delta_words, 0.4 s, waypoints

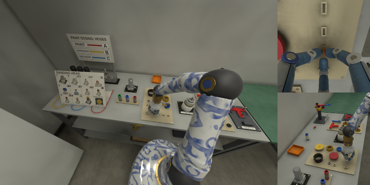R 126 665 397, 1 100 0, -62 0 -79, 10, tips 0 -14 145, 10 6 145, -12 7 145. Base. Head 9 47. Camera 1563, 0 73 68, 100 0 0

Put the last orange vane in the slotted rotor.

R down 2 tipaway 0 close 1t500502502i500500502m501499502 B500500500 E499499
